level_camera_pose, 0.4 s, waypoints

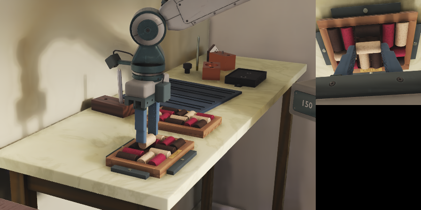R -15 375 996, 0 100 1, 44 -1 90, 43. Base. Camera 1248, 1 30 95, 100 -2 0
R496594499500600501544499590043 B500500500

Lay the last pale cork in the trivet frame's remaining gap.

R496595500500600500544500590037
